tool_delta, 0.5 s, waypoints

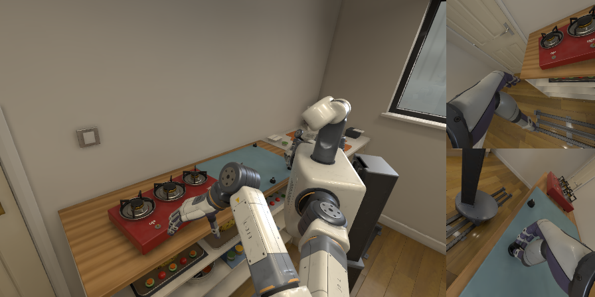R 512 719 1319, -2 100 -3, -67 -4 -74, 7, tips 17 35 123, 22 58 126, 4 56 124, -10 41 59, -21 39 54. L -45 463 450, 0 100 0, 98 0 -22, 96, tips 15 12 123, 21 -106 124, 4 -106 125, -13 -107 122, -28 -104 102. Base. Camera 754, 3 42 91, 100 -6 0

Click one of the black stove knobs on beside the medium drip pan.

R497528474500500500493t499515494i499489496m502493497r500501497l500502497 L500500500 B500500500
